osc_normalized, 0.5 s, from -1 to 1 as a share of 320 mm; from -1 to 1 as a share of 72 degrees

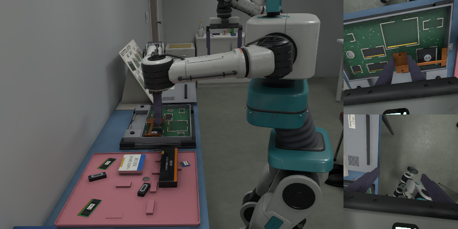R 299 -379 219, 0 0 -100, -96 -29 0, 128. L 463 72 51, 1 0 -100, -28 96 0, 39. Base. Camera 19 1152 503, 32 -88 -35, -94 -32 -4

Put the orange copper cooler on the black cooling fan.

[0.000, 0.000, 0.000, 0.000, 0.000, 0.000, -1.00, -0.001, 0.000, -0.019, 0.000, 0.000, 0.000, 0.60, 0.000, 0.000, 0.000]
